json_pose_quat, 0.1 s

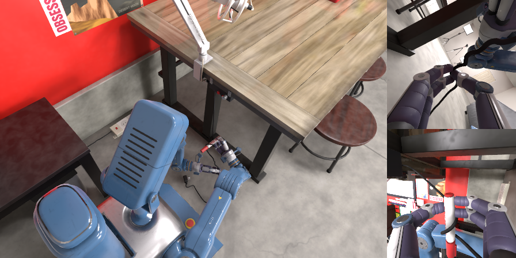R 613 112 366, 13 94 30, 11 29 -95, 11, tips 0 -17 131, 12 11 131, -12 10 129. L 550 18 199, 53 -84 10, -44 -18 88, 0, tips 0 8 145, 12 -5 147, -12 0 146. Camera -26 -311 1491, 43 40 -81, 71 -70 3
{"right": {"position": [0.613, 0.112, 0.366], "rotation": [0.802, -0.591, 0.019, -0.084], "gripper": 0.011, "thumb": [0.000, -0.017, 0.131], "index": [0.012, 0.011, 0.131], "middle": [-0.012, 0.010, 0.129]}, "left": {"position": [0.550, 0.018, 0.199], "rotation": [0.641, 0.672, 0.024, 0.372], "gripper": 0.000, "thumb": [0.000, 0.008, 0.145], "index": [0.012, -0.005, 0.147], "middle": [-0.012, 0.000, 0.146]}}

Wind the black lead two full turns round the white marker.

{"right": {"position": [0.604, 0.111, 0.371], "rotation": [0.800, -0.598, 0.015, -0.052], "gripper": 0.000, "thumb": [0.000, 0.007, 0.113], "index": [0.012, -0.007, 0.119], "middle": [-0.012, -0.007, 0.120]}, "left": {"position": [0.567, 0.039, 0.199], "rotation": [0.627, 0.692, -0.004, 0.358], "gripper": 0.001, "thumb": [0.000, -0.030, 0.117], "index": [0.012, 0.027, 0.126], "middle": [-0.012, 0.028, 0.125]}}
